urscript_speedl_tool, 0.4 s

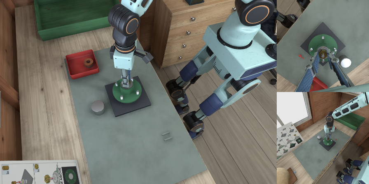R -30 603 430, 0 100 0, -16 0 -99, 26. Base. Camera 748, 2 85 52, 100 -3 0

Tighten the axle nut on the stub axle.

speedl(in_tool([-0.001, 0.001, 0.000, 0.00, 0.00, 1.08]), a=5)
rq_move(221)
set_base([0.000, 0.000, 0.000])
